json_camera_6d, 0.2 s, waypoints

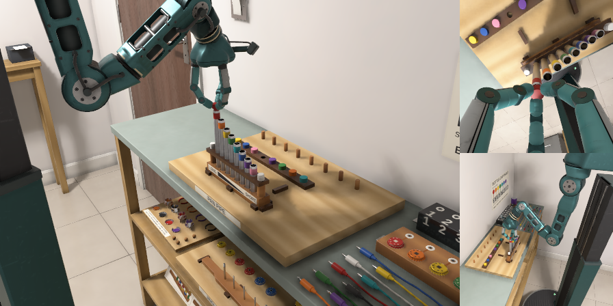R -33 -119 1054, 5 90 43, -46 41 -79, 11, tips 0 -13 151, 13 8 151, -12 7 151. Base. Camera 573, -5 -90 -44
{"arm": {"position": [-0.033, -0.119, 1.054], "rotation": [0.889, 0.157, -0.430, -0.455, 0.406, -0.792], "gripper": 0.011, "thumb": [0.000, -0.013, 0.151], "index": [0.013, 0.008, 0.151], "middle": [-0.012, 0.007, 0.151]}, "base": [0.000, 0.000, 0.000]}

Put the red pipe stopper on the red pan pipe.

{"arm": {"position": [-0.033, -0.115, 1.056], "rotation": [0.889, 0.157, -0.431, -0.455, 0.407, -0.792], "gripper": 0.035, "thumb": [0.000, 0.019, 0.127], "index": [-0.026, -0.015, 0.113], "middle": [0.026, -0.015, 0.113]}, "base": [0.000, 0.000, 0.000]}
